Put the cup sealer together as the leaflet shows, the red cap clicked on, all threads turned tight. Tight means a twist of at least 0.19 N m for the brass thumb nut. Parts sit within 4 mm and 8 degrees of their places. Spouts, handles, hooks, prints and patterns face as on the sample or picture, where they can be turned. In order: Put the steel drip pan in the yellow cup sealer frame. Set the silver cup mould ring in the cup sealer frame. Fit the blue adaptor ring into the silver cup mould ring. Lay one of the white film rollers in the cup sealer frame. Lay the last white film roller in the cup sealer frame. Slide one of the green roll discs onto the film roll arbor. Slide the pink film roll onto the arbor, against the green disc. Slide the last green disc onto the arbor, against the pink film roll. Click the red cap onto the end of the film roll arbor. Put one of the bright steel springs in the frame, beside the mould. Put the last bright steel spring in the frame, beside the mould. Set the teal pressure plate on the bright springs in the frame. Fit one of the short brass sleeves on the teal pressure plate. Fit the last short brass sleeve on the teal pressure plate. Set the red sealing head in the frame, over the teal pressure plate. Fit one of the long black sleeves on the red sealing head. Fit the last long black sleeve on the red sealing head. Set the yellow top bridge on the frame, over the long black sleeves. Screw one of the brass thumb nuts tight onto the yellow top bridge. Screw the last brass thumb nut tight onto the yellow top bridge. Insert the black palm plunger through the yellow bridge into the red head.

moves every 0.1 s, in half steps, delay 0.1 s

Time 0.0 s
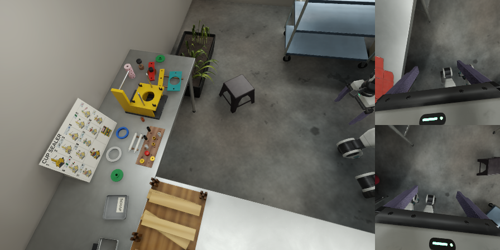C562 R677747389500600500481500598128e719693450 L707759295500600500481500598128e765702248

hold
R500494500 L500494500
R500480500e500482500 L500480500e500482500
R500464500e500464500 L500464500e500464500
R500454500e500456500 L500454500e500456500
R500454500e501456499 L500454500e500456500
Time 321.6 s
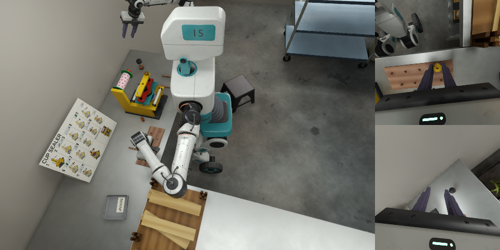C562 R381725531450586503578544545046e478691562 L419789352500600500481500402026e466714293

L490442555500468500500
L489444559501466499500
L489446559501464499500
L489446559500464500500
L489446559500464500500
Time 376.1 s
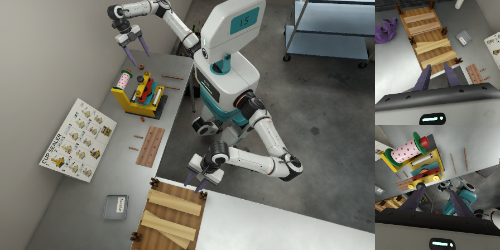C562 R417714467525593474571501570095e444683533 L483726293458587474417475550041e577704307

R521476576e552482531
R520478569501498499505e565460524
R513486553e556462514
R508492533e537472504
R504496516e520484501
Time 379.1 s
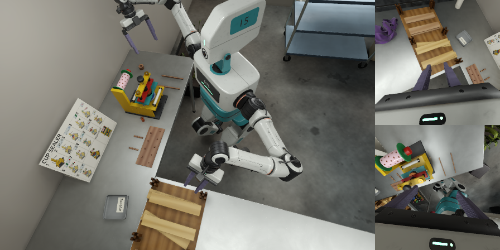C562 R422708486526593475571500571128e460678541 L483726293458587473417475550041e577704307

done
